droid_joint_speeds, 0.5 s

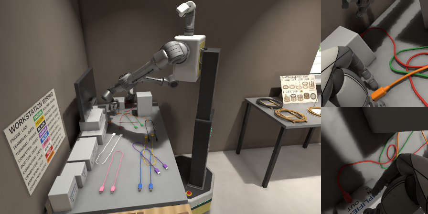R joints 20 18 -28 97 29 -79 -104, 643 -172 115, 71 -16 -68, -41 69 -59, 14, tips 15 29 134, 16 73 136, 7 47 80, -11 43 71. L joints 56 9 -67 36 101 -47 -66, 670 -4 16, -5 -1 -100, -13 99 0, 13, tips 15 -30 134, 16 -72 136, 7 -47 80, -11 -44 71. Torso joints 879. Base. Camera -208 1281 776, 30 -85 -42, -94 -34 1

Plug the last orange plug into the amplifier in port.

[0.00, 0.00, 0.00, 0.00, 0.00, 0.00, 0.00, 0.86, 0.000, 0.000, 0.000, 0.000, 0.000, 0.000, 0.000, 0.000, 0.000, 0.000, 0.000, 0.000, 0.00, 0.01, -0.01, 0.03, -0.01, 0.01, 0.02, 0.93, -0.001, -0.008, 0.000, 0.001, 0.011, 0.000, 0.000, 0.000, 0.000, 0.000, 0.000, 0.000, 0.000, 0.000, 0.000, 0.000]
